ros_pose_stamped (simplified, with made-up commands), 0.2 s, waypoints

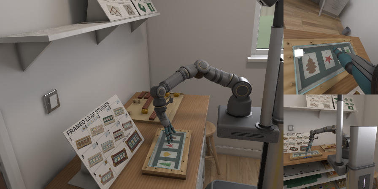R 441 323 72, 19 -29 -94, -52 78 -34, 25, tips 47 88 62, 22 121 81, 4 129 86. Base. Camera 170 1364 702, 32 -88 -36, -95 -32 -7
pose: {position: {x: 0.4411, y: 0.3228, z: 0.0717}, orientation: {x: -0.283, y: 0.943, z: -0.166, w: 0.049}}
gripper: {position: 0.0249}
thumb: {thumb_x: 0.0470, thumb_y: 0.0875, thumb_z: 0.0620}
index: {index_x: 0.0222, index_y: 0.1212, index_z: 0.0809}
middle: {middle_x: 0.0040, middle_y: 0.1289, middle_z: 0.0860}
base: {forward: 0.0000, left: 0.0000, turn_left: 0.000}

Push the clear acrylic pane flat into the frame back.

pose: {position: {x: 0.4428, y: 0.3226, z: 0.0564}, orientation: {x: -0.283, y: 0.943, z: -0.166, w: 0.049}}
gripper: {position: 0.0251}
thumb: {thumb_x: 0.0470, thumb_y: 0.0876, thumb_z: 0.0621}
index: {index_x: 0.0222, index_y: 0.1224, index_z: 0.0799}
middle: {middle_x: 0.0040, middle_y: 0.1288, middle_z: 0.0860}
base: {forward: 0.0000, left: 0.0001, turn_left: 0.000}
